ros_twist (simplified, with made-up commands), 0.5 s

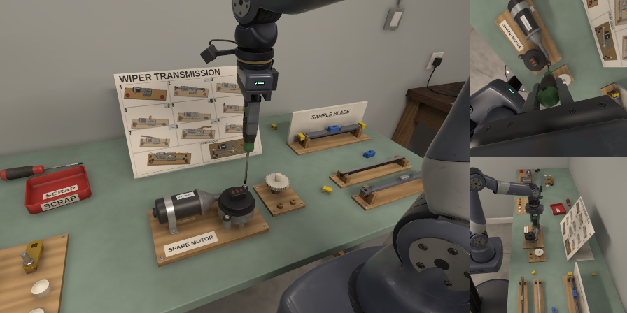R 417 114 1107, 0 -1 -100, 96 -26 0, 32. Base. Camera -22 348 1359, 75 -35 -56, -40 -92 4

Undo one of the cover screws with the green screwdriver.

twist: {linear: {x: 0.000, y: -0.002, z: -0.017}, angular: {x: 0.00, y: 0.00, z: 0.87}}
gripper: {position: 0.024}
cmd_vel: {linear: {x: 0.000, y: 0.000}, angular: {z: 0.000}}
